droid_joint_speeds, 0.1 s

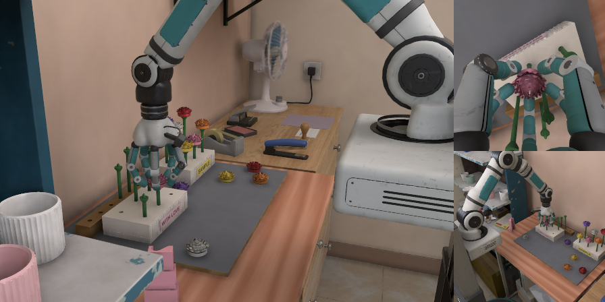R joints 3 38 103 0 39 -11, 590 -30 122, -1 0 -100, 99 12 -1, 47, tips 0 -31 146, 30 -9 146, 19 25 146, -19 25 147, -29 -10 145. Torso joints 843. Base. Camera 102 824 521, 33 -89 -32, -94 -35 1

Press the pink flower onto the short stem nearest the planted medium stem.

[0.01, -0.05, 0.03, 0.00, 0.02, -0.01, 0.62, 0.000, -0.023, -0.004, 0.021, -0.001, -0.004, 0.012, 0.022, -0.004, -0.013, 0.023, -0.001, -0.024, 0.000, 0.008, 0.001, 0.000, 0.000, 0.00]
